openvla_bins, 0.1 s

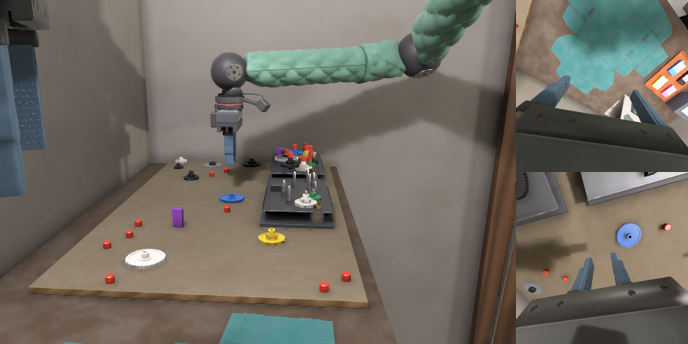R -67 -34 1109, 0 97 26, -8 25 -96, 32. L -150 -14 281, 0 97 26, 34 24 -91, 110. Base. Camera 1153, 0 -97 -26

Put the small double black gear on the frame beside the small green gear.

114 127 141 128 128 128 74 128 128 128 128 128 128 255 128 128 128
